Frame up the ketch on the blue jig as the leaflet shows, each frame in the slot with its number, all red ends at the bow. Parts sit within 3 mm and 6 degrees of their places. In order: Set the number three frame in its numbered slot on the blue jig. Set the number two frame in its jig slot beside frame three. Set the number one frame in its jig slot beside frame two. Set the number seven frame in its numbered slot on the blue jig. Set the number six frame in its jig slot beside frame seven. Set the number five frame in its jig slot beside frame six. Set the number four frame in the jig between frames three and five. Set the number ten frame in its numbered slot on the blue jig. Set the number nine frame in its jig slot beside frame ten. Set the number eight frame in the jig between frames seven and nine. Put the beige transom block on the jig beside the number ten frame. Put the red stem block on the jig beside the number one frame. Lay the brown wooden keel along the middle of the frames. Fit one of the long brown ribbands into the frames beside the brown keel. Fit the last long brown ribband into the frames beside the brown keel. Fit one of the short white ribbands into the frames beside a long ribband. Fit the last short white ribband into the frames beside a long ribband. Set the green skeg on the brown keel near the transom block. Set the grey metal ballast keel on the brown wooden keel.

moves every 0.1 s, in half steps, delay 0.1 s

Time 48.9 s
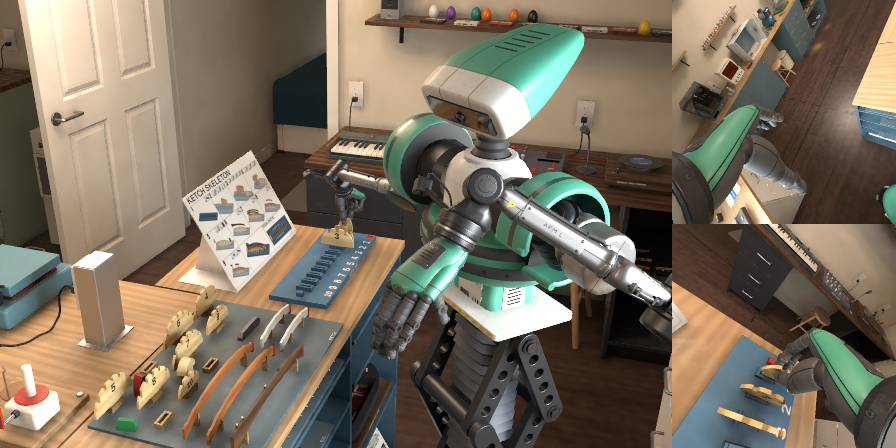C525 R509748799500600500539500592001t515538625i523553626m506555625r490543556l478542551e546683706 L525646482500600500582500557096t515512623i521394624m504394625r488393622l472396602e618638477

R500508500
R500512498
R500512500
R500510500
R500510500
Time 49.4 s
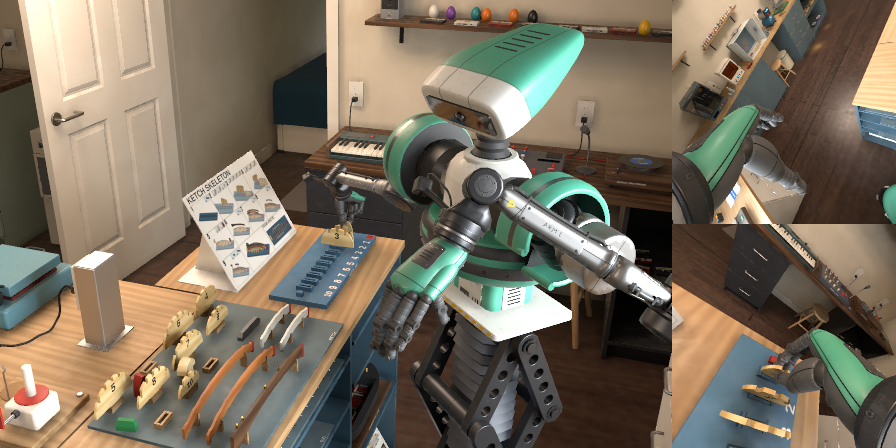C525 R509751799500600500541500591001t515538625i523553626m506555625r490543556l478542551e544683706 L525646482500600500582500557096t515512623i521394624m504394625r488393622l472396602e618638477

R500510500
R500506500
Rm500496498
hold
hold
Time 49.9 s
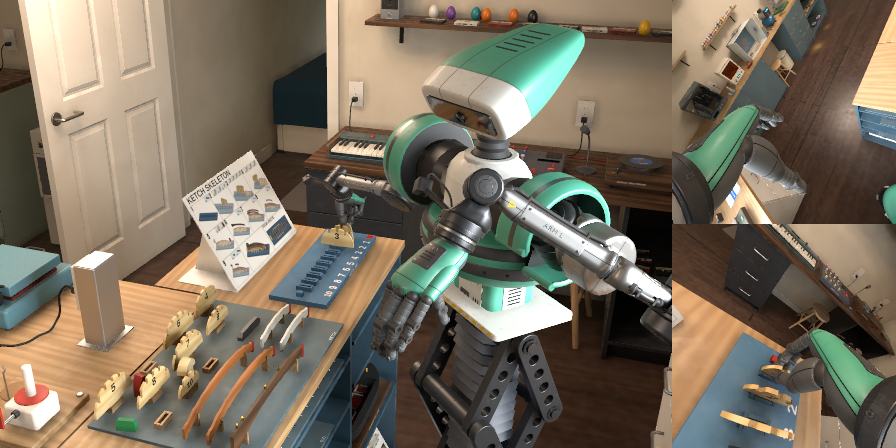C525 R509752799500600501541500591001t515538625i523553625m506555625r490543556l478542551e544683706 L525646482500600500582500557096t515512623i521394624m504394625r488393622l472396602e618638477

R500504500t502508498i499494498m500497499
R500502500t501502500i500499500m500499500
Rt500499500i500501500m500501500
R500502500t500499500i500501500m500502500
Rt500498500i500502500m500502500
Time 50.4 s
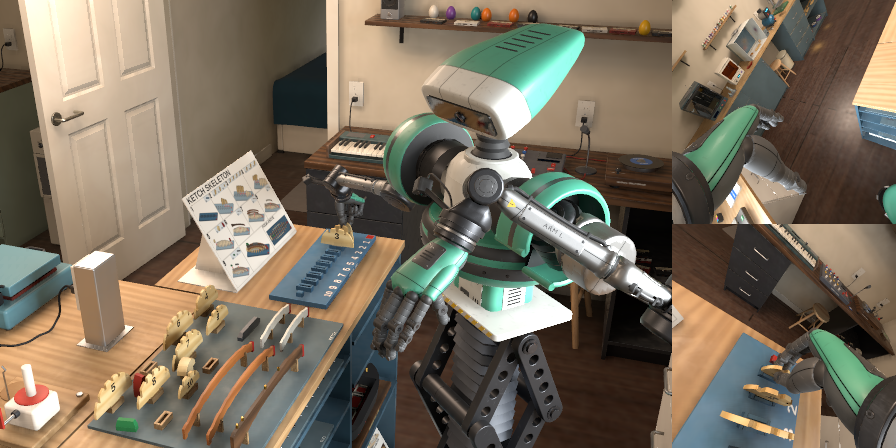C525 R509752799500600500541500591004t515536625i524554626m506556625r490543556l478542551e544684706 L525646482500600500582500557096t515512623i521394624m504394625r488393622l472396602e618638477

R500498500t500498500i500503500m500503500
R500494500t500494500i500508500m500507500r500499502l500499501
R500490500t500490499i500512499m500511500r500500504l501498505
R500476500m500508500r500499504l500499503
R498462498i500506500l501499505
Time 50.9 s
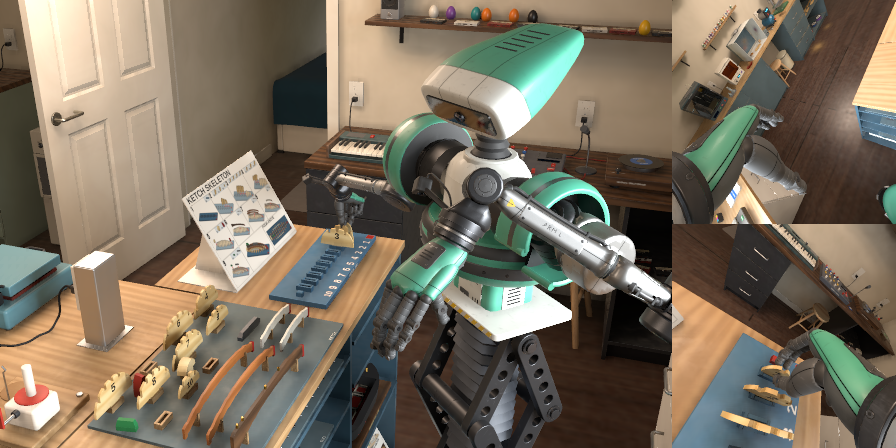C525 R509750799500600500541500591022t515528625i524565625m506566625r490543559l478540554e545683706 L525646482500600500582500557096t515512623i521394624m504394625r488393622l472396602e618638477

R491454484500494500500r500497504l500499504
R480454466500488500500r500498504e542508494
R464466442500480500500r500499505l500499502e546516484
R450482421498472500500r500500502e543524478
R442494410498468500500r500500502l501500501e537526474
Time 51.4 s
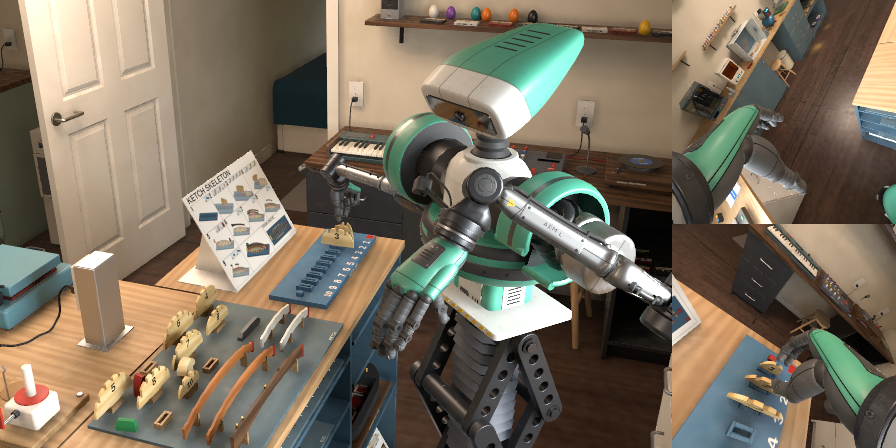C525 R503740790500600501530499595028t515525624i524568625m506568625r490540565l478539559e555687703 L525646482500600500582500557096t515512623i521394624m504394625r488393622l472396602e618638477

R439498405498466500500e533524476
R439498405500466500500t500501500e526518479
R439500405498466500500e520514481
R439498405498466502500e513510484
R439498405498466502500e508510487
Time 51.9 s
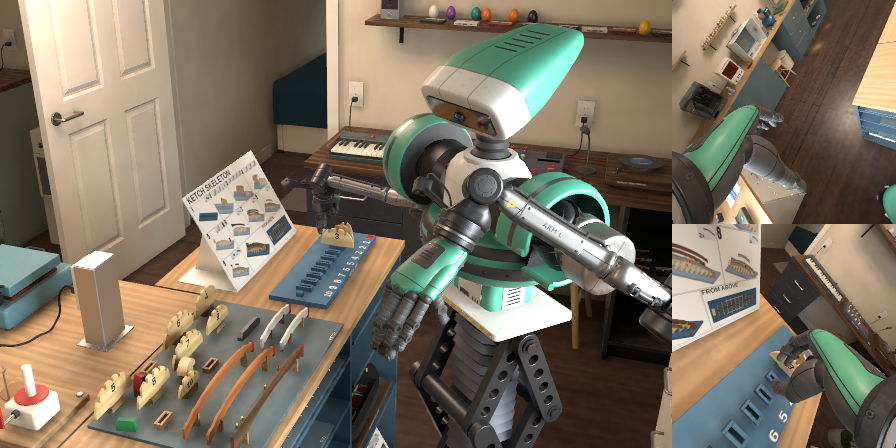C525 R486739764500600500500500600027t515525624i524568625m506568625r490540566l479539559e562692697 L525646482500600500582500557096t515512623i521394624m504394625r488393622l472396602e618638477

R439498405500466500500e503508493
R438498407500466500500
R438496407498466500500
R439496405498468500500
R439496405498468500500e481502503
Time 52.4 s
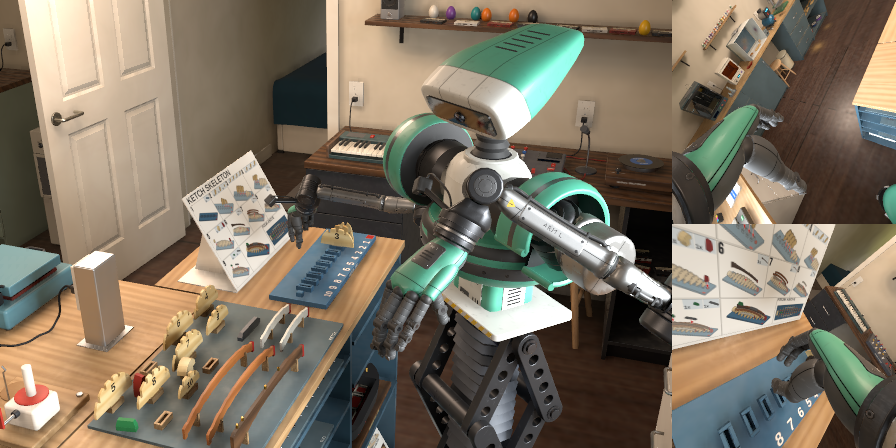C525 R470738739500600500469500595027t515526624i524568625m506568625r490540566l479539559e561694695 L525646482500600500582500557096t515512623i521394624m504394625r488393622l472396602e618639477

R438496407498466502500e478498506
R438496407498466502500e473500505
R440496407500466500500e467502504
R440496407500466500500e461502503
R440496407498468500500e457500502
